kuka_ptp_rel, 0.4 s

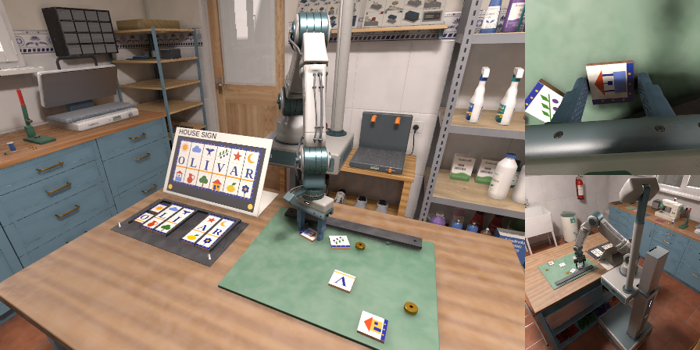R joints -29 45 -3 108 4 26 42, 494 220 23, 0 0 -100, -32 -95 0, 57. Torso joints 603. Base. Camera 1156 413 531, -80 -42 -43, -45 89 -3

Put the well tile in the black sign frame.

PTP_REL {A1 0.30, A2 0.11, A3 0.25, A4 -0.12, A5 0.11, A6 0.09, A7 -0.22}
